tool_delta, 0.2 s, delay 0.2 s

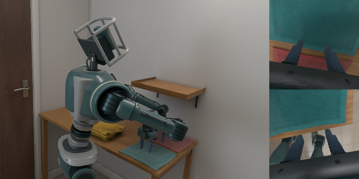R 121 655 1199, -1 100 0, 79 1 -62, 50. L 220 671 1368, -1 100 0, -78 -1 62, 49. Base. Camera 754, 2 24 97, 100 -8 0

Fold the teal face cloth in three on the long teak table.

R499499513500500500500 L482477501500499500500 B500500500
